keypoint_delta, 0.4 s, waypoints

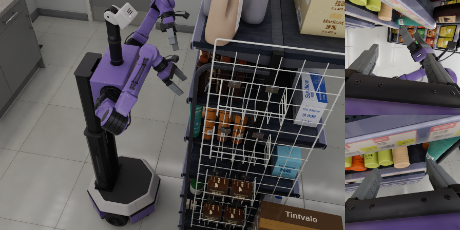R 65 1016 1194, 69 71 -13, -18 -1 -98, 94. L 29 919 1370, 21 61 -77, -17 -75 -64, 94. Camera 2368, 2 71 70, 100 -2 0

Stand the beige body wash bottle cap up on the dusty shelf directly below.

R506610513501498500501499500 L500602492505505502494504507
